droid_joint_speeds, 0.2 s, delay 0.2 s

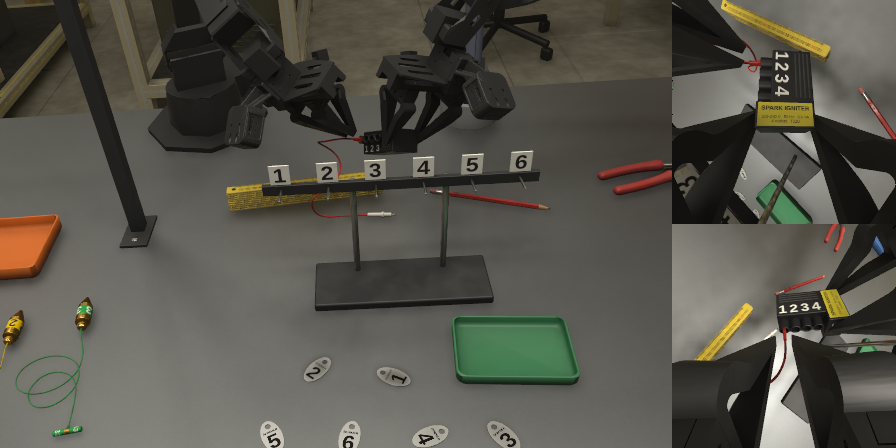R joints 33 4 108 41 64 46, 319 -157 908, -20 57 -80, 53 74 40, 14. L joints 62 37 54 7 66 101, 325 -78 905, 9 -41 -91, -63 68 -37, 45. Camera 1055 8 1345, -76 -19 -62, -19 98 -7

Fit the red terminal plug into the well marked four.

[0.05, 0.03, 0.04, 0.03, -0.09, -0.08, 0.79, 0.00, 0.00, 0.00, 0.00, 0.00, 0.00, 0.40]
